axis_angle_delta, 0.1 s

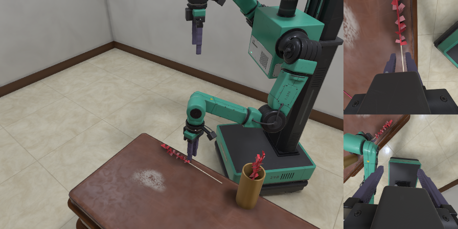R 413 74 443, 0 0 -100, 0 -100 0, 80. L 454 271 61, 6 6 -100, -70 -71 -8, 22. Camera 576 932 812, -5 -78 -62, -100 9 -3

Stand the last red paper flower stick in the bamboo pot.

right position: 0.0 0.0 0.0; rotation: 0.62 -0.78 0.05 0.1
left position: 0.1 0.0 -2.0; rotation: 0.15 -0.96 0.25 0.1; gripper: 1.3
